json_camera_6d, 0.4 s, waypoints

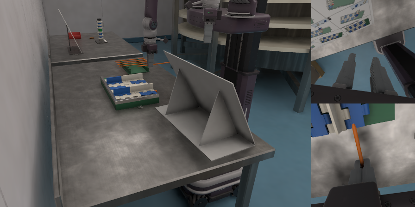R -30 -221 1382, 0 89 45, -38 -42 82, 5. L 215 -271 1018, 0 89 45, 13 -45 88, 30. Base. Camera 520, 0 -90 -44
{"right": {"position": [-0.030, -0.221, 1.382], "rotation": [-0.925, 0.171, -0.338, -0.379, -0.421, 0.824], "gripper": 0.005}, "left": {"position": [0.215, -0.271, 1.018], "rotation": [-0.991, -0.058, 0.118, 0.131, -0.449, 0.884], "gripper": 0.030}, "base": [0.000, 0.000, 0.000]}

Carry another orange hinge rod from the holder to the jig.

{"right": {"position": [0.044, -0.163, 1.282], "rotation": [-0.925, 0.173, -0.339, -0.380, -0.414, 0.827], "gripper": 0.000}, "left": {"position": [0.216, -0.270, 1.017], "rotation": [-0.991, -0.058, 0.118, 0.131, -0.451, 0.883], "gripper": 0.030}, "base": [0.000, 0.000, 0.000]}
